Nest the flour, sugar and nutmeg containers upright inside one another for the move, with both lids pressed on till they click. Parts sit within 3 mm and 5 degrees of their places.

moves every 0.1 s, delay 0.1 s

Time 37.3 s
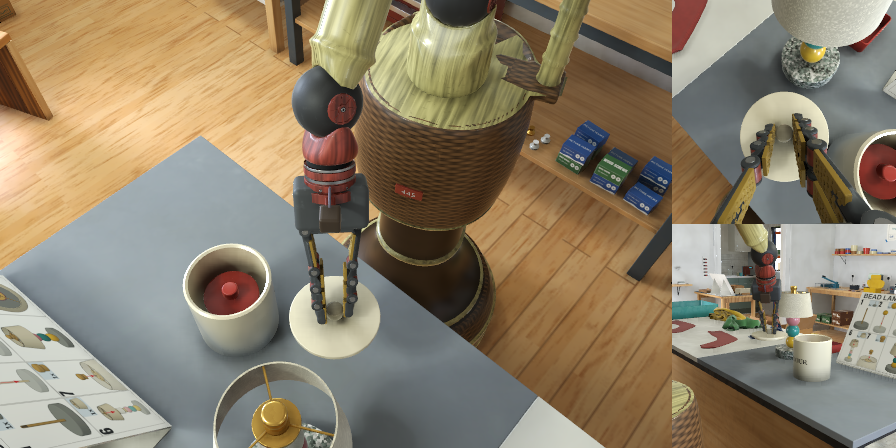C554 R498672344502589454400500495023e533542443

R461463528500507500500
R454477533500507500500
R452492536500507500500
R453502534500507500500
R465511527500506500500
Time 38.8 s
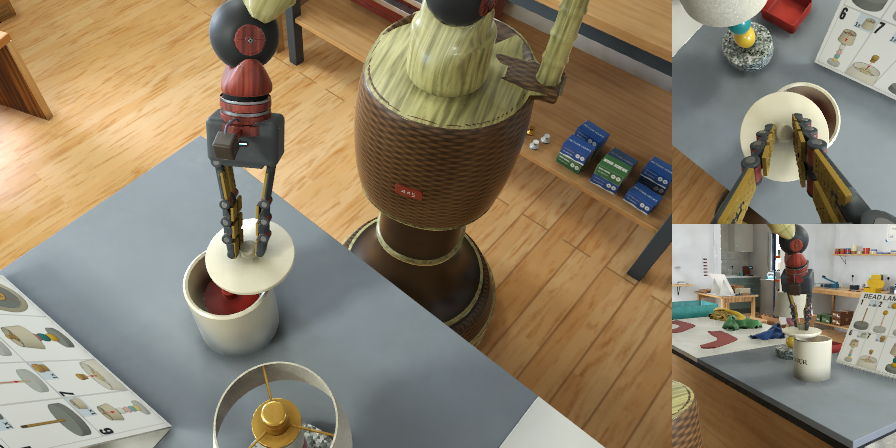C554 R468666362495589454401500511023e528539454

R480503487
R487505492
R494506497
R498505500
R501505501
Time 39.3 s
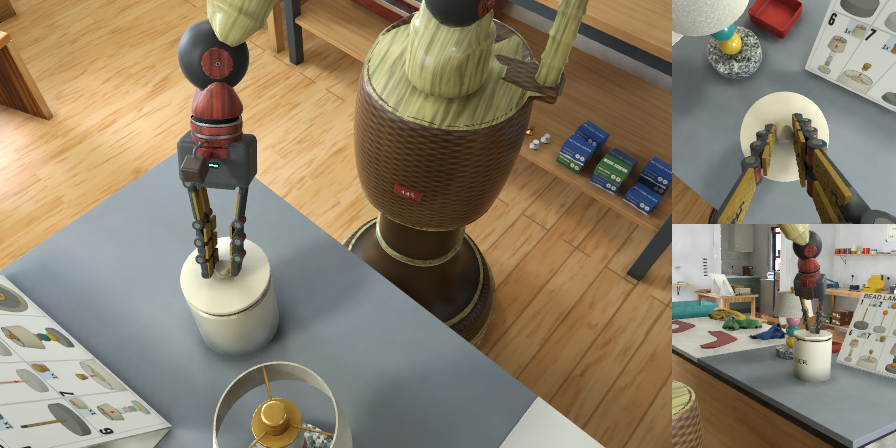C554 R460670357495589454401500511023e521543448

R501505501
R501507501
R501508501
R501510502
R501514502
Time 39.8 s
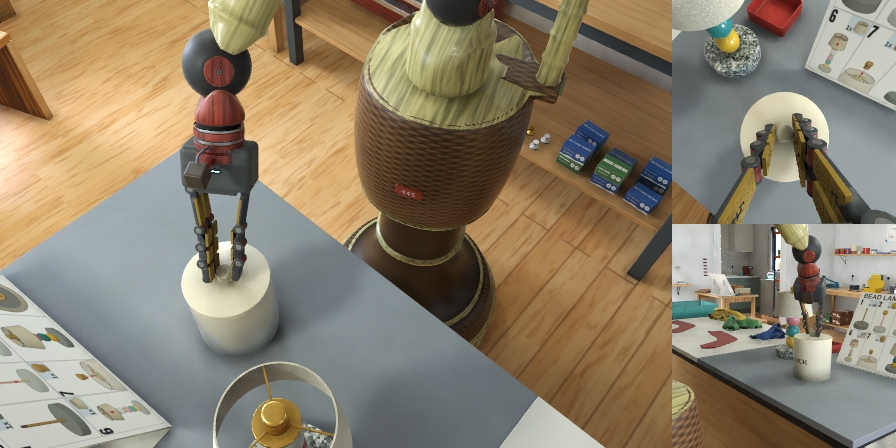C554 R460672357494588453401499511023e520544447

R501516502
hold
hold
R500509502502500499500
R500503502
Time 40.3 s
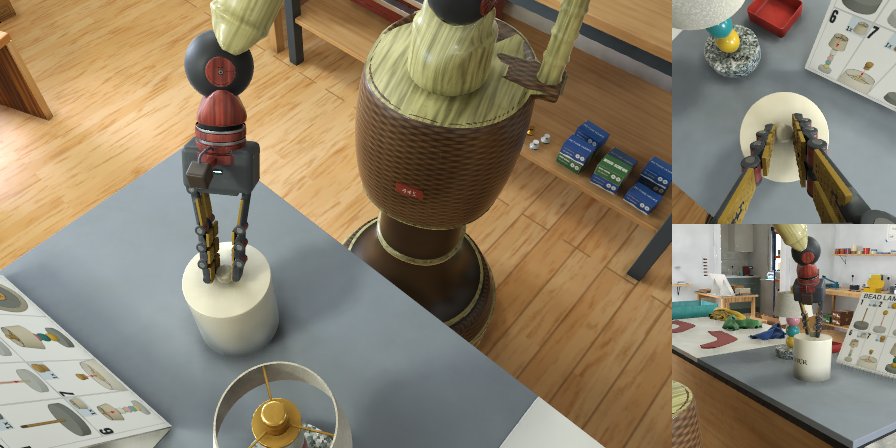C554 R460673357494588453401499511023e519545446

R500500502
R500497502
R500496502
hold
hold
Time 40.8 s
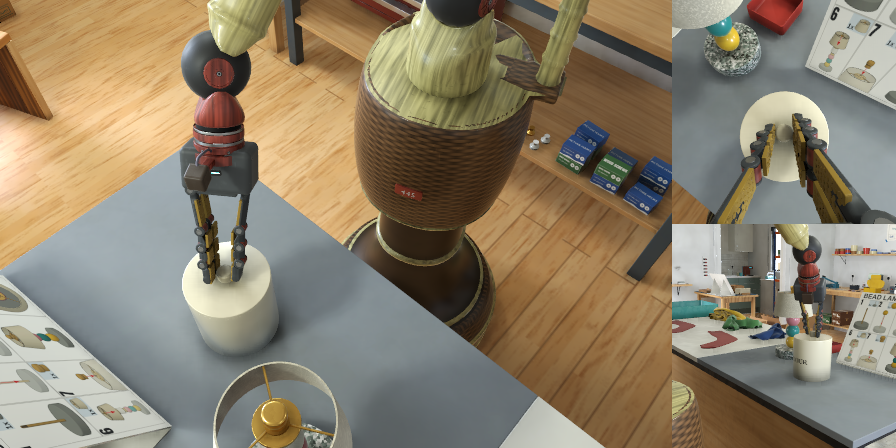C554 R460673357495589455401499511023e519544447

R500497502500500500513
hold
hold
hold
hold
hold
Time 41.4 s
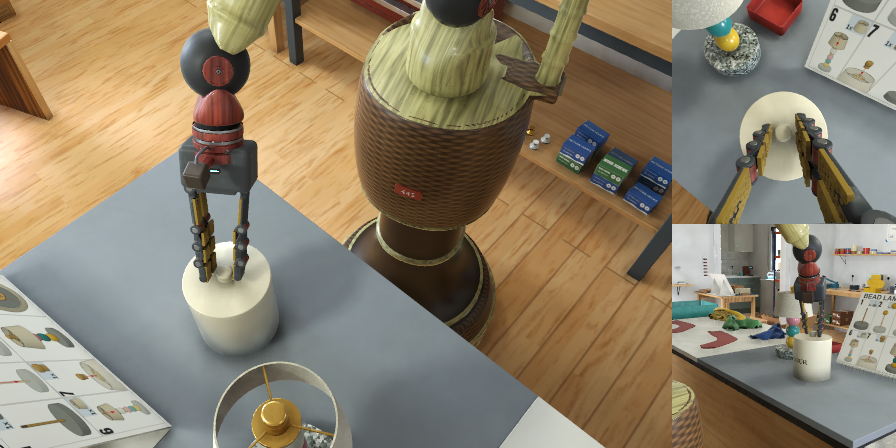C554 R459672357494589455401499511035e520544447

hold
hold
R502491502500500500540
R502478504500500500540
R502466514499500500540
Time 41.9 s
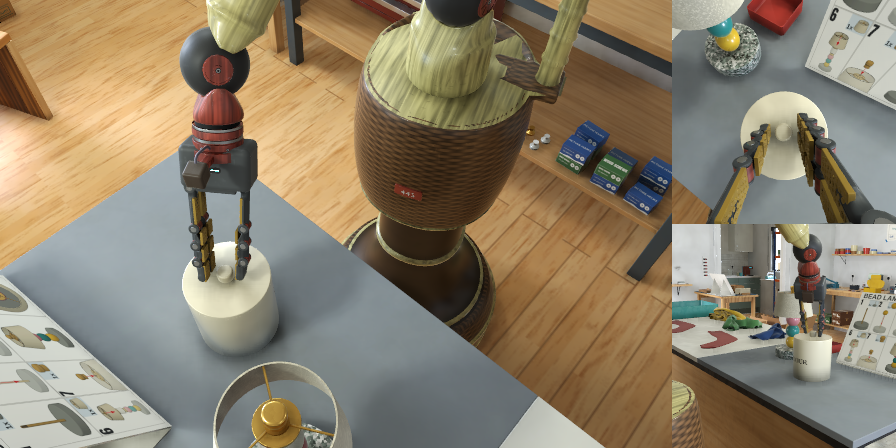C554 R460671357495589455401500511036e520544447

R504461529500500500540
R504465538500500500540
R504474535500500500538
R503486523
R501494509
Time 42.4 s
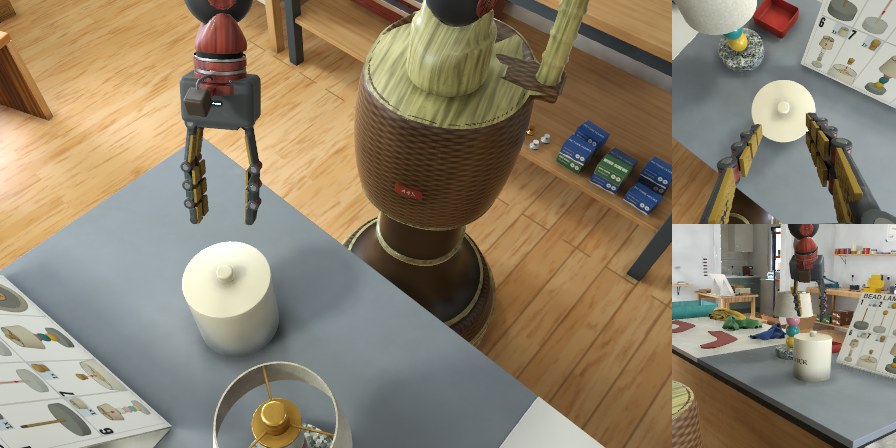C554 R461655371494588454401499511063e530537460

hold
hold
hold
hold
hold
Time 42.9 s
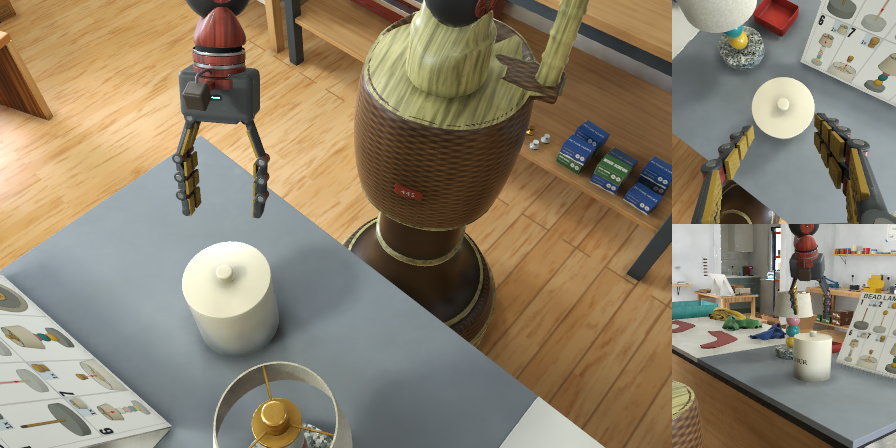C554 R461655372495589454401500511080e531537462

hold
R501499501
hold
hold
hold
hold
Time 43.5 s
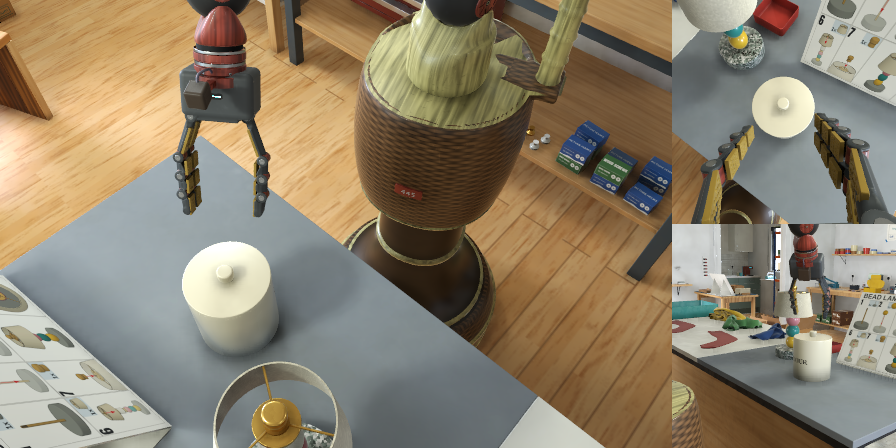C554 R461655372495589454401500511080e531537462

hold
hold
hold
hold
hold
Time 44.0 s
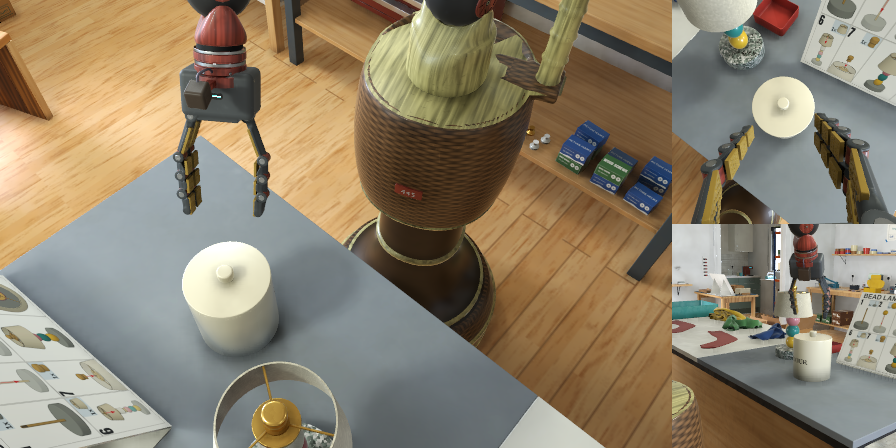C554 R461655372495589454401500511080e531537462

done
